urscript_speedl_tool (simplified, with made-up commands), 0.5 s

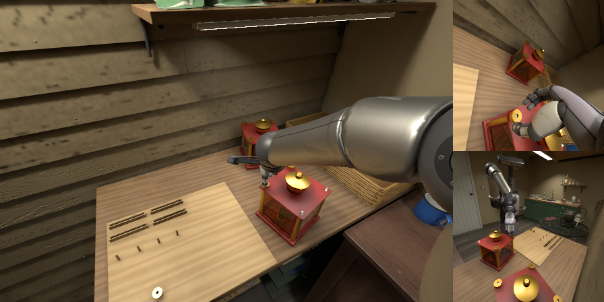R 113 417 412, 1 100 -1, 34 0 94, 34, tips 12 16 104, 20 63 105, 5 63 105, -8 34 56. Base. Camera 593, 0 61 79, 100 0 0

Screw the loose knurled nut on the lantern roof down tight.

speedl(in_tool([-0.001, 0.001, 0.037, 0.00, 0.00, 0.00]), a=5)
rq_move(145)
set_thumb([0.000, 0.000, 0.000])
set_index([0.000, 0.000, 0.000])
set_middle([0.000, 0.000, 0.000])
set_ring([0.000, 0.000, 0.000])
set_base([0.000, 0.000, 0.000])
